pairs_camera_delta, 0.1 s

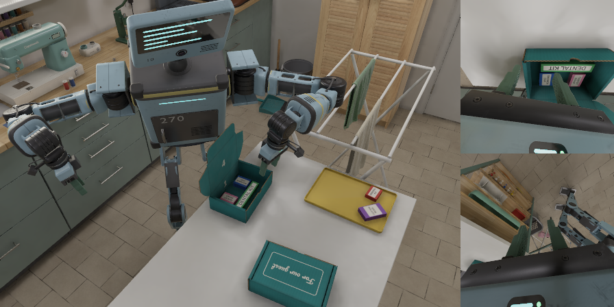R -496 112 1193, 27 70 66, -47 -50 72, 38. L 138 51 1292, -13 68 72, -67 47 -57, 60. Base. Camera 998, -4 -75 -66

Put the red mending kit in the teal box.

R: position x=+0 y=+0 z=+0 | L: position x=+64 y=+2 z=-9 rotation rx=-3.2 ry=+13.7 rz=+11.1 | base forward=+0 left=+0 turn_left=+0.0
